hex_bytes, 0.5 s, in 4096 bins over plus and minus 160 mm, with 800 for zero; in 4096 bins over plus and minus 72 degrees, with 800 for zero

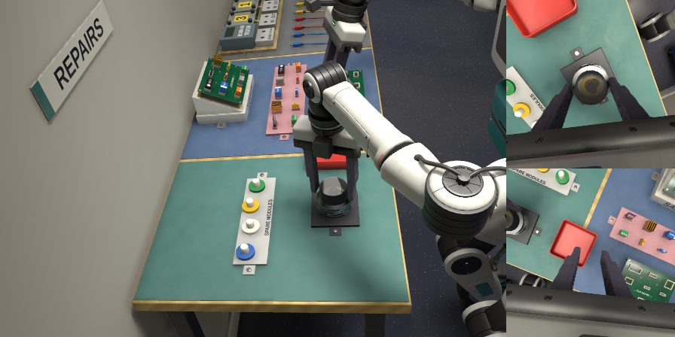R 74 610 938, -29 96 -4, -16 0 99, 38. L 52 708 709, 0 100 0, 90 0 -44, 68. Camera 773, -11 66 75, 99 16 0

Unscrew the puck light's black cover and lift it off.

800800800800800800B3F7FD8028148047FAE83776
